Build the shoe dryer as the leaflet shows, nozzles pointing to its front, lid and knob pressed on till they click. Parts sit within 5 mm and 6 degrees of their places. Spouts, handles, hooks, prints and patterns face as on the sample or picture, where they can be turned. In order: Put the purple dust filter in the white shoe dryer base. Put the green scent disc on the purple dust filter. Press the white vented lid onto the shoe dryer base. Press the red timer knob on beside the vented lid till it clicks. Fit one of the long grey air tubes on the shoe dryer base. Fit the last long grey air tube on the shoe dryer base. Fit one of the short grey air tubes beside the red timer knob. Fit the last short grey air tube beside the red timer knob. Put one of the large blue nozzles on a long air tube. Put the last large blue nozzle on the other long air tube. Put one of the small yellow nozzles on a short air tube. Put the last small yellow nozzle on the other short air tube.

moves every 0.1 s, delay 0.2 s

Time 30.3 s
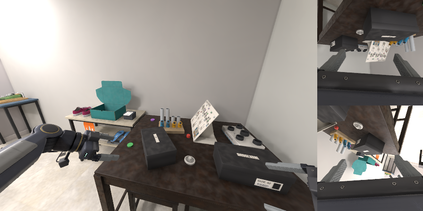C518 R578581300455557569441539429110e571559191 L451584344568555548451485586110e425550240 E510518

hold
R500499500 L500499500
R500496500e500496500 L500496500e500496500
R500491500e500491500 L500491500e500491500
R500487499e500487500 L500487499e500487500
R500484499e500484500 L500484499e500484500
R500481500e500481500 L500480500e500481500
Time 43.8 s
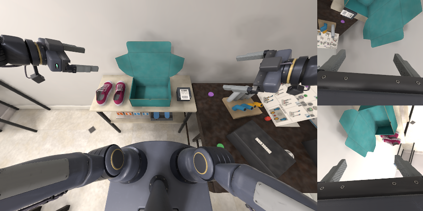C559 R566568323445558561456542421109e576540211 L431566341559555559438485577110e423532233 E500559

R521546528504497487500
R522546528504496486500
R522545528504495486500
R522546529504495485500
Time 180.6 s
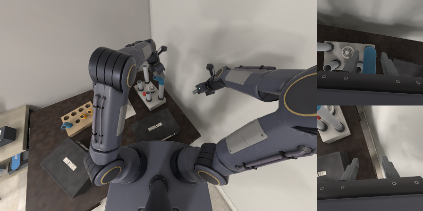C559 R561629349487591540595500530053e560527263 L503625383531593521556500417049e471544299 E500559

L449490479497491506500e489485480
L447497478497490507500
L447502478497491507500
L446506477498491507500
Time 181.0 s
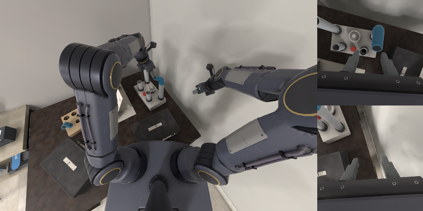C559 R561629349487591540595500530053e560527264 L485618375522595521565502424049e465537290 E500559

L445508477498490507500
L446510477498490507500e492494488
L447511478498491507500e494496491
L448512478499491507500e492497492
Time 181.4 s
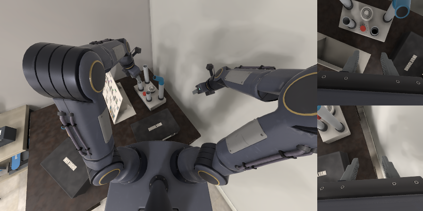C559 R561629349487591540595500530053e560527264 L462621366509597521575507434049e459533283 E500559

L446513477499491507500e491497494
L447514478499491507500e492498497
L447515478499491507500e493499500
L447516478500491507500e494500502
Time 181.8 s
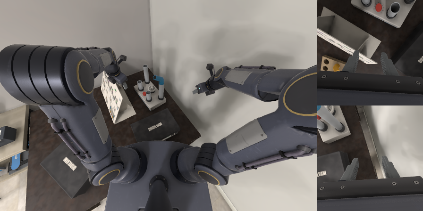C559 R561629349487591540595500530053e560527264 L440626357498598519582513444049e456531279 E500559

L447516478500491507500
L448517479500491507500
L449517479501491507500
L450517479501492507500
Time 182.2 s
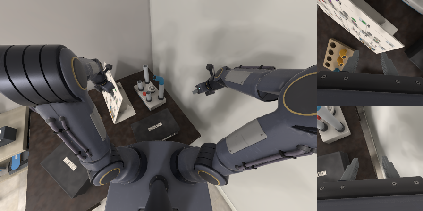C559 R561629349487591540595500530053e560527264 L418633349486597518587521455049e452531279 E500559

L449518478501492507500
L450519479501491507500
L450519480501491507500
L450520480502492507500e484512522
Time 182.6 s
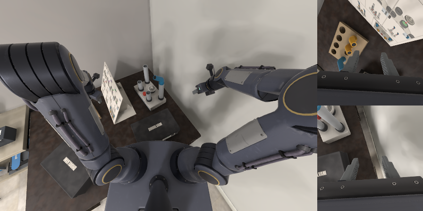C559 R561629349487591540595500530053e560527264 L396641340474595517589530466049e448532284 E500559

L450520479502492507500
L450521479502491507500
L451522480502491507500
L451523480503492507500
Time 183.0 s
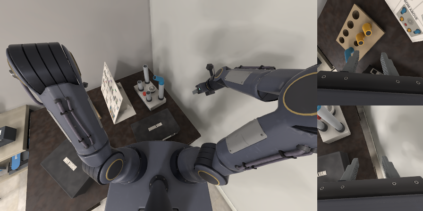C559 R561629349487591540595500530053e560527264 L375650332463592515589540478049e440537292 E500559

L452523481503492507500
L453524482503492507500
L454526482503492507500
L456527483504492507500
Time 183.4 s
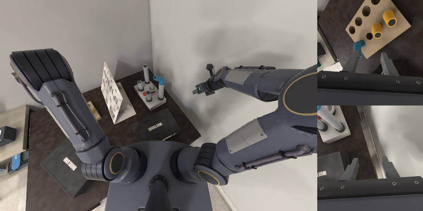C559 R561629349487591540595500530053e560527264 L354660324452587513587549491049e427545300 E500559

L460528485504492507500
L472524490502495505500
L484519494
L494510497
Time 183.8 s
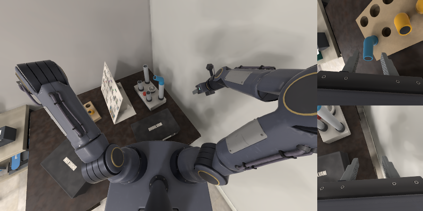C559 R561629349487591540595500530053e561527264 L336672318443581511582557503049e413557305 E500559

hold
L501498500
hold
L500500500
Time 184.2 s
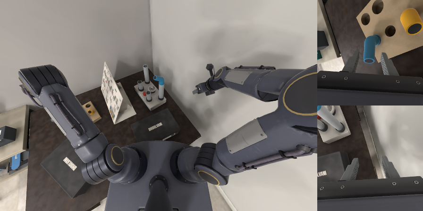C559 R561629349487591540595500530053e561527264 L333676317442581510581558503049e408562306 E500559

L496506500501499501500
L490513500
L485519500
L483522501
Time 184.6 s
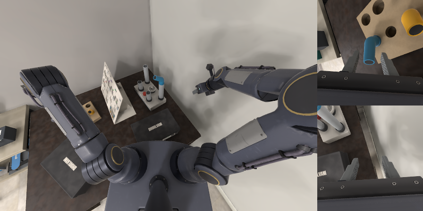C559 R561629349487591540595500530053e560527264 L332678318441580510581559504049e407563307 E500559

L484522501
L487519501
L490514500
L493510500
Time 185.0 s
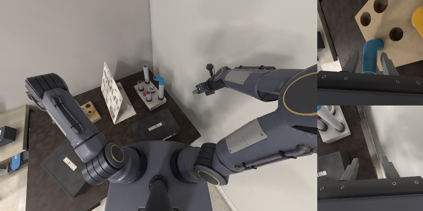C559 R561629349487591540595500530053e561527264 L325687318441580510581559505049e400572308 E500559

hold
L500500500
hold
L501499499500500500460
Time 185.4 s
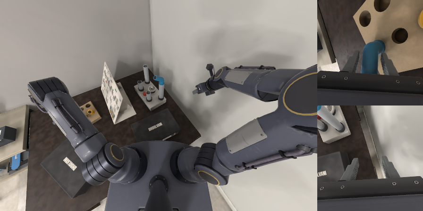C559 R561629349487591540595500530053e561527264 L322691319441580510581559505049e397577308 E500559

L500499499500500500460
L500499499500500500460
L501499499500500500460
L501499499500500500468
hold
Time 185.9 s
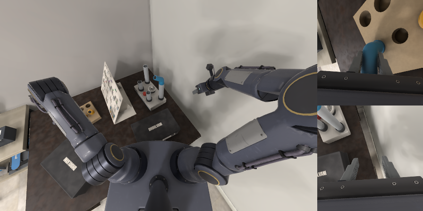C559 R561629349487591540595500530053e561527264 L322691319441580510581559505031e397577308 E500559

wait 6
L502499500
hold
hold
hold
L501490499
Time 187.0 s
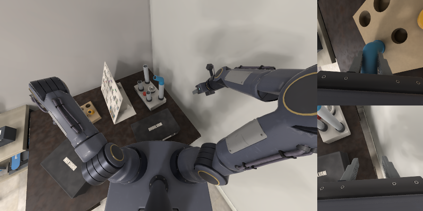C559 R561629349487591540595500530053e561527264 L322691319441580510581559504031e397577309 E500559

L501481499
L501475500
L502472500
L506467503
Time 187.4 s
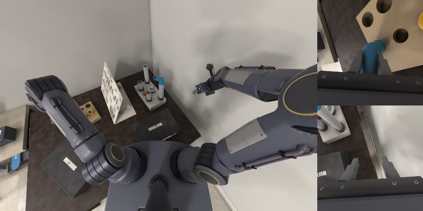C559 R561629349487591540595500530053e561527264 L322687319441580510581559505031e398574308 E500559

L511460508500501500500
L520458514500505500500
L526457520500508501500
L531459524500511501500
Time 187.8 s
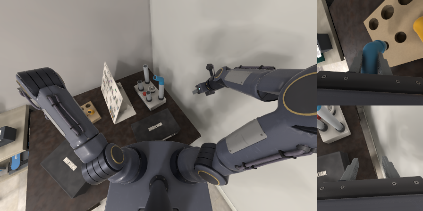C559 R561629349487591540595500530053e561527264 L325672321442580511581558503031e404564305 E500559

L533463526500512500500
L535465527500512500500
L536467528500512500500
L538468530500512500500
